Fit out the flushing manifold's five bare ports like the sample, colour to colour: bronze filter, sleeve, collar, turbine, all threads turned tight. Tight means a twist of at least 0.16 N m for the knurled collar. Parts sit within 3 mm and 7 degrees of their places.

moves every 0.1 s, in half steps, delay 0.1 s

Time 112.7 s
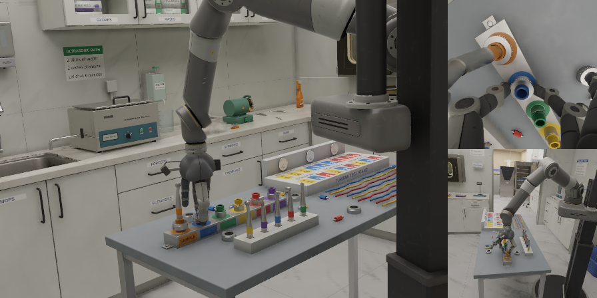C511 R477610596500600500480500598035t500469676i530609668m500527677r470606671e507462544

R502500501500548500500t500520493i500494504m500472489r500495502e488512474
R502500501500582500500t500521493i500494504m500471489r500495502
R500498500502560501500i500493504r500494503
R493498502502522501500i500493504r500493503
Ri500493503
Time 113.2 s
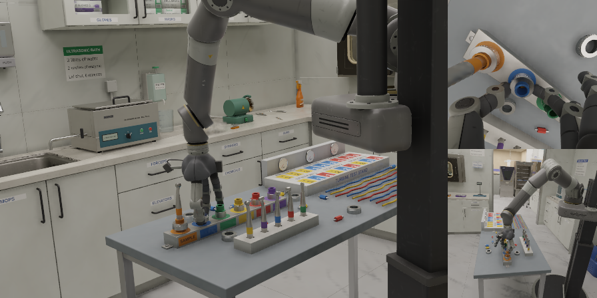C511 R478610596501600500521500598033t500469675i530599674m500526677r470598675e504465539

hold
R489498502t500515495i500498501m500479492
Rt500505499i500502499m500492498r500501500
R490498503t500499500i500503499m500501500r500502499
R490496503t500498500m500502500
R493494502t500497500m500503500
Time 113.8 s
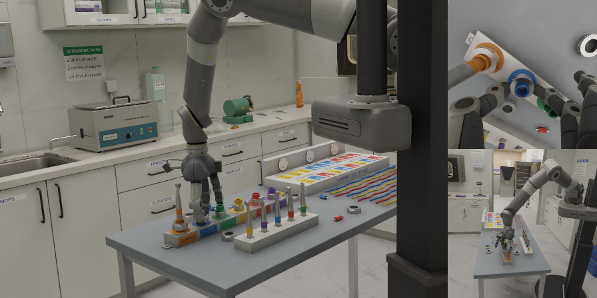C511 R478610596500600500521500598037t500467676i530597675m500528678r470596675e504465538

R499486502t500497500m500503500
R502474501t500488500i500513493m500513500r500513493
R499460502500498500500t500484500i500517490m500517500r500520488
R496452511500494500500t500487500i500516490r500520488
R489462536500480500500i500515489m500508500r500516489
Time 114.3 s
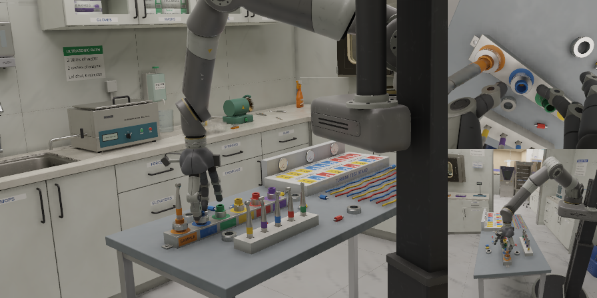C511 R477603597500600501520499598063t500456676i530610668m500542678r470611667e506459537

R480480561498466499500i500511491r500510492
R475498580498458499500t500499500i500508493
R472510590500456500500i500504496r500503497e503544569
R471520592500456500500e504558572
R471530587499454502500i500502499e508566573
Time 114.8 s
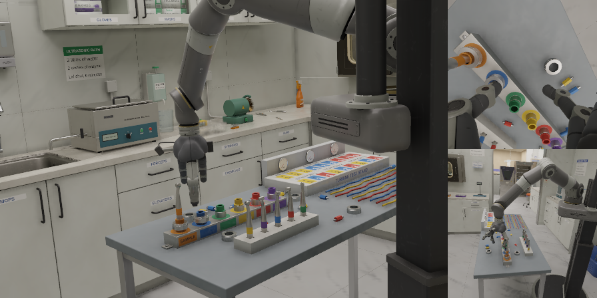C511 R471600616501600500485500599072t500451676i530623657m500547678r470624658e507468554

R478544573499454502500i500501500
R485554554501456503500
R490548528501466503500i500499501
R495532509501476503500
R500516500
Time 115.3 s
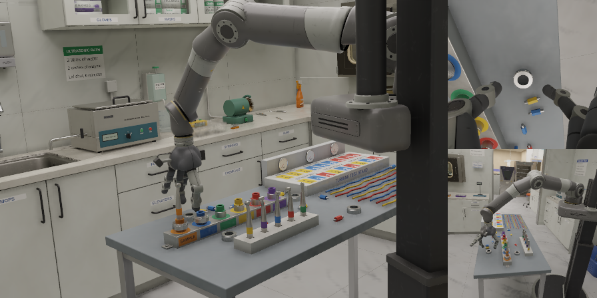C511 R466612631501600499449501586072t500451676i530625657m500547678r470624657e510484567

R500504500502496501500
hold
hold
R499514497t500504500m500496500
R499528497t500512500m500488500
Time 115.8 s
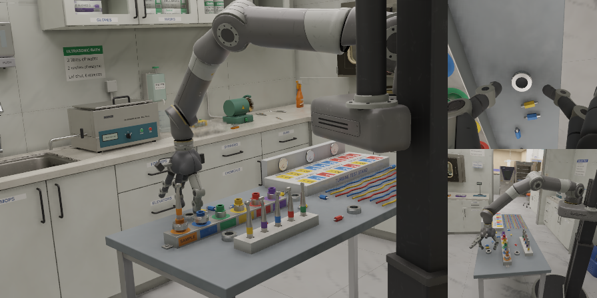C511 R466614631500600500445500584072t500451676i530625657m500547678r470624657e509485567

R501530498t500512500
R502522501t500512500m500488500
R500512500t500512500m500489500
R500506500t500505499i500499501m500492499r500499501
Rt500503500i500500499m500498500r500501500
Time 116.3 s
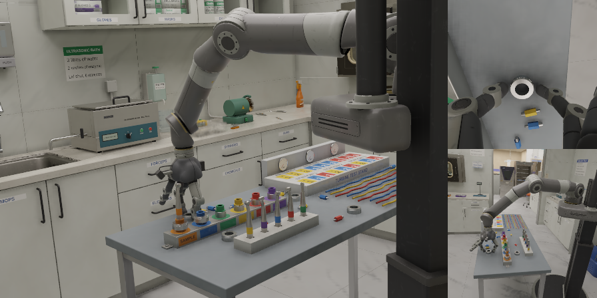C511 R466620631500600500446500584041t500466676i530625657m500531678r470624657e509489568

Rt500504499i500499500m500495499r500500501
Rt500512497i500497502m500484495r500495505
Rt500519494i500496504m500473490r500492506
R500498500t500520493i500494504m500471489r500493506
R500494500t500519494i500494504m500472490r500492506
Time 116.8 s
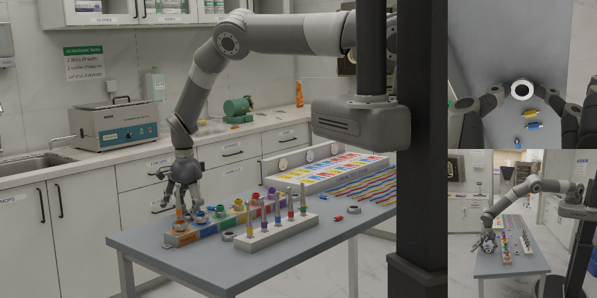C511 R466620631500600500446500584035t500469675i530617664m500528677r470619662e509489568

R500484500t500518495i500493505m500473491r500492506
R503472499500498500500t500517495i500492505m500474491r500492506
R512458490500478500500t500516495i500492505m500475491r500492505
R525446479500454500500t500515496i500493504m500476492r500492505
R541446464500432500500t500514496i500493504m500477493
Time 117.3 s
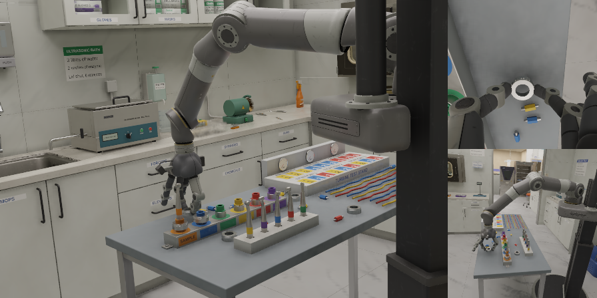C511 R467613629500600500436500577035t500470675i530606671m500528677r470608670e511478567

R556454452498418499500i500494503m500478493r500494503
R561462443498412499500t500513496i500495503m500479493e537410498
R563466442498416499500i500496502m500480493r500496502
R563472444499440497500t500512497i500497501m500481494r500495502
R556478450499468497500
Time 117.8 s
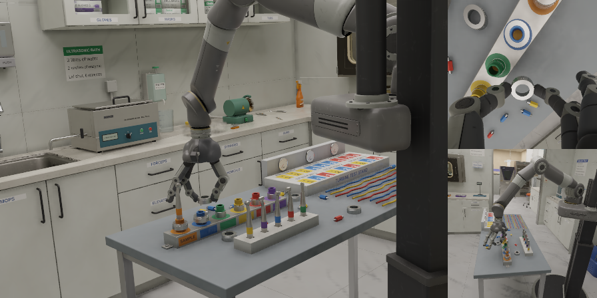C511 R483601616499600500401499511035t500470675i530598675m500528678r470600674e521453566

R538492465499488497500i500498500r500496502
R522504480t500511497i500498501r500497501
R512506491
hold
Rm500482495
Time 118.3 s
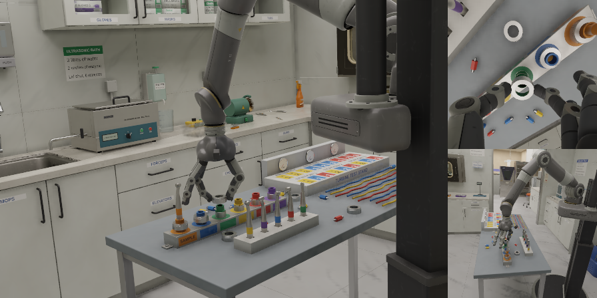C511 R490600609500600500400500502035t500469676i530595676m500528678r470594676e524449565

hold
Rm500483495
R500508500
R500516500
R500522500
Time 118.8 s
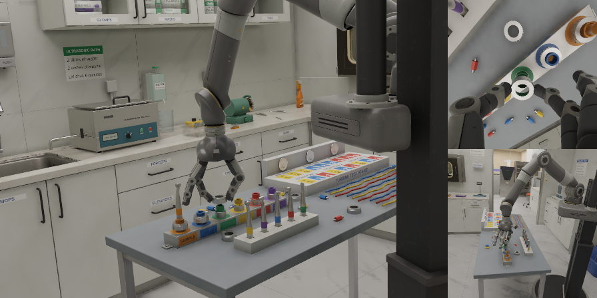C511 R491602609501600500400501502036t500470676i530595677m500528678r470594676e523450566

R500524500t500510498m500484495
R500524500
R500520500
R500514500t500510497
R502510501501506503500t500509497m500486495
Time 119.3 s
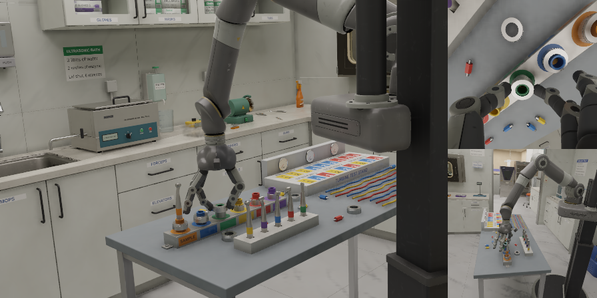C511 R490608609501600500400501502036t500469676i530595677m500528678r470594676e521455568

R500504500501544503500m500486496
R500502500500578500500m500487496
R500502500500558500500t500510497m500484495
R500500500500520500500t500511497m500483495e490506488
Rt500512496m500482494
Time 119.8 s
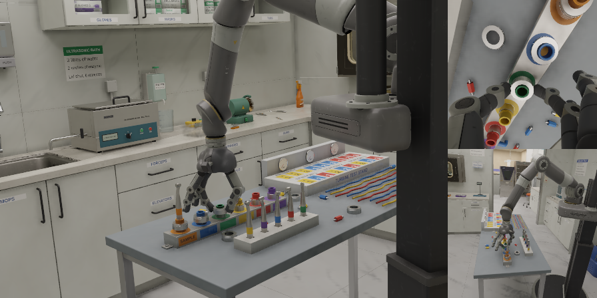C511 R490609609500600500409499542036t500469676i530595677m500528677r470594676e518456564

hold
R500502500500502500500t500509497m500486496
R500502500500510500500t500503499m500495499
R499500502500516500500t500499500m500501500
R499502502500518500500t500498500m500502500
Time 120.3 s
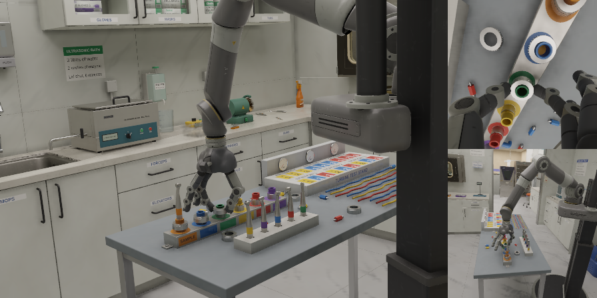C511 R490609609500600500411500546037t500468675i530595677m500528677r470594676e518456563

R498502499500516500500t500497500m500503500
R482504491500510500500t500496500m500504500
R463506484t500487500i500515492m500512500r500514493
R447504494t500478500i500517491m500520501r500517491
R437502509t500477499i500517490r500521488
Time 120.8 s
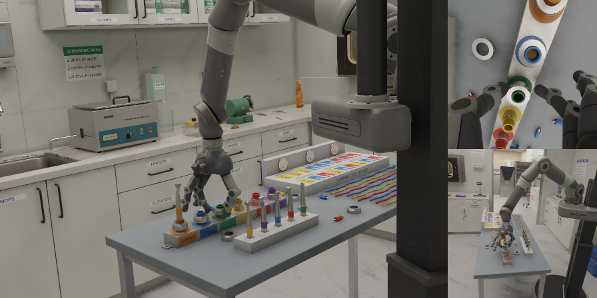C511 R485610607500600500416500555054t500459676i530601673m500536678r470601673e514459560

R442500526t500480498i500515489m500512500r500518488
R452500538500500500500i500513490r500513490
R470500549i500511492r500508493
R488498557t500501500
R514498560t500505501
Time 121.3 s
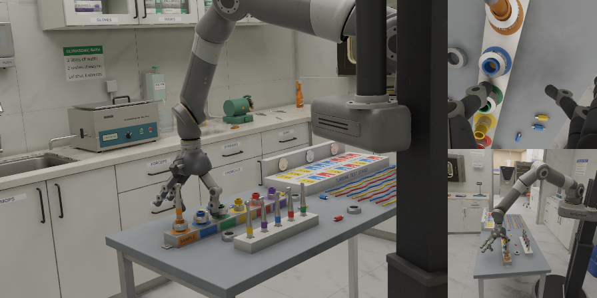C511 R471610614500600499417500556093t500435674i530623658m500552678r470623659e511469561

R539500557t500504501
R555502537t500500501i500501499
R557504512t500497501
R553504487
R544502471t500495501i500502498e508472495
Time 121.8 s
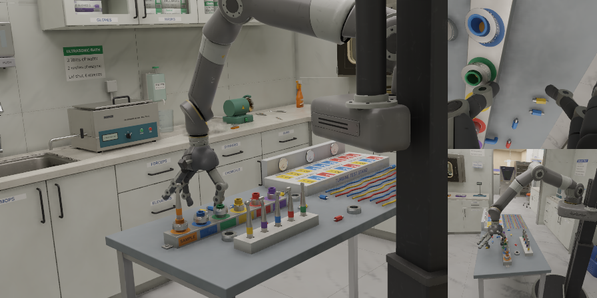C511 R480610624500600500417500555081t500447675i530623659m500552678r470624657e516466568

R530500458e500474483
R516500449
R496502446i500503497
R480502450t500501500
R464500464t500503500
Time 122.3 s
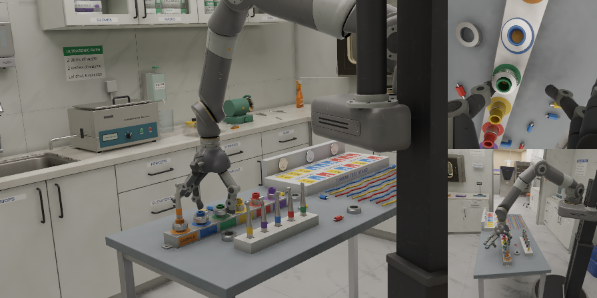C511 R485610613500600500416500555088t500440676i530623659m500552678r470624657e514461562

R456498480t500505500
R457500501t500506500
R459500519t500507500
R468500535
R481500546t500507499
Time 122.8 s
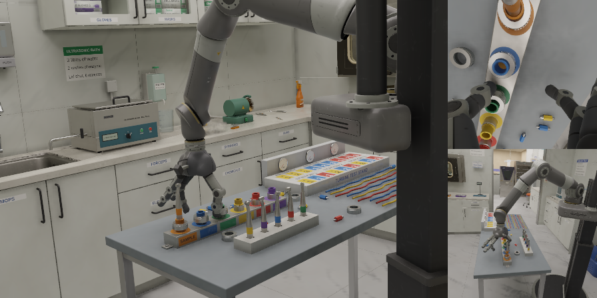C511 R473610611500600500417500555085t500443676i530623659m500552678r470624657e511467560

R501500551t500505499
R519500552
R534500540
R544502525t500499500
R547502506t500497500
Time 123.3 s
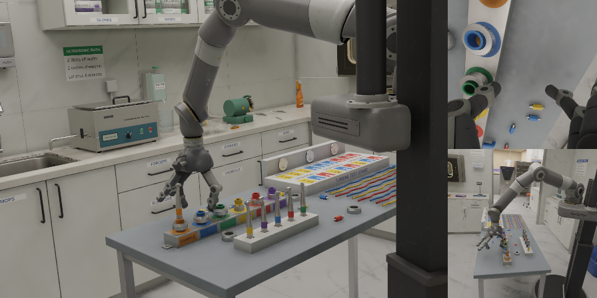C511 R476610623500600500417500555077t500451675i530623659m500552678r470624657e514469567

R548500490t500495501
R543500471t500494501e507474492
R529500455t500493501
R514502443t500493500
R500500442t500495500
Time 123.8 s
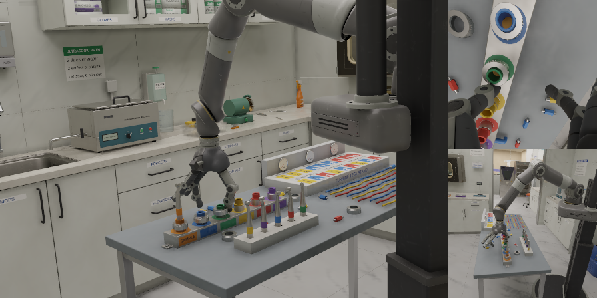C511 R487610618500600500416500554083t500446676i530623659m500552678r470624657e516462565

R494500464
Rt500501500
Rt500502500
R504500501t500503500
R501500498
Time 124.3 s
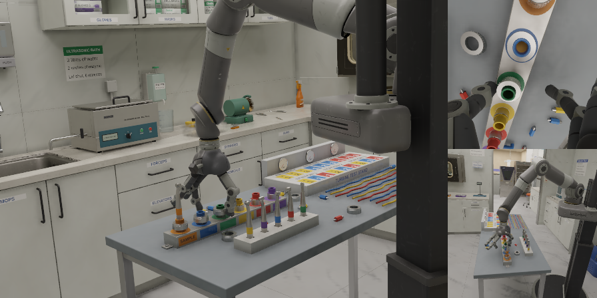C511 R486610612500600500416500555085t500444676i530623659m500552678r470624657e515461563

R481500489
R462500482
R450498490
R449498505t500504500
R457500525
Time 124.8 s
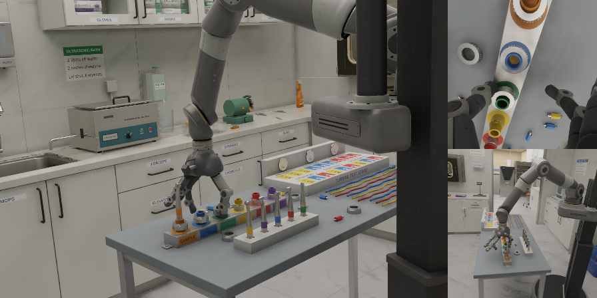C511 R478610609500600500417500555086t500442676i530623659m500552678r470624657e512464559

R468500542t500506500
R487500553t500506500
R507500558
R528500553
R539500538
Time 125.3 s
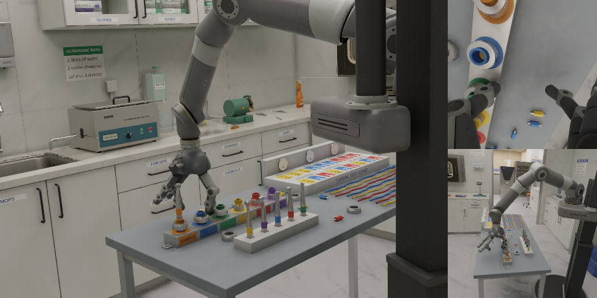C511 R473611620500600500417500556078t500451676i530623659m500552678r470624657e512470565

R547500517t500496500e514486516
R549500499t500495500
R546502478t500494500
R537502462t500493500
R520500452t500493500
